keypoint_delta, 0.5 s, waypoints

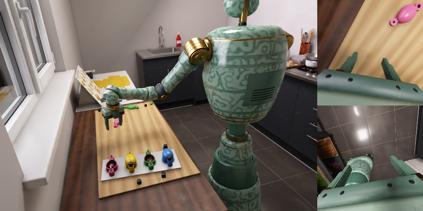R 568 591 1631, 0 100 0, 96 0 27, 110. L -289 596 1106, -13 98 16, 81 1 58, 68. Base. Camera 695, -3 40 91, 100 6 0

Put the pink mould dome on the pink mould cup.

R500500500 L468510679548503414515505523 B500500500
